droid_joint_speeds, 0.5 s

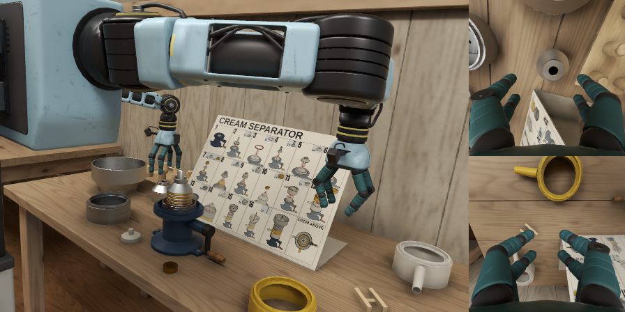R joints 99 77 -108 99 91 -81 -69, 451 -415 230, 0 0 -100, 0 100 0, 37, tips 19 -26 132, 19 27 131, -19 26 131, -19 -25 131. L joints 71 38 -83 66 -101 80 43, 566 264 134, -1 0 -100, 97 26 -2, 91, tips 19 53 131, 19 -53 131, -19 -53 131, -19 53 132. Torso joints 743. Base. Camera -249 -660 473, 77 59 -22, 62 -78 9

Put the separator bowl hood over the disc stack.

[0.00, 0.00, 0.00, 0.00, 0.00, 0.00, 0.00, 0.67, 0.000, 0.000, 0.000, 0.000, 0.000, 0.000, 0.000, 0.000, 0.000, 0.000, 0.000, 0.000, -0.05, -0.06, -0.01, -0.15, 0.00, -0.07, -0.08, 0.18, 0.000, 0.000, 0.000, 0.000, 0.000, 0.000, 0.000, 0.000, 0.000, 0.000, 0.000, 0.000, 0.000, 0.000, 0.000, 0.000]
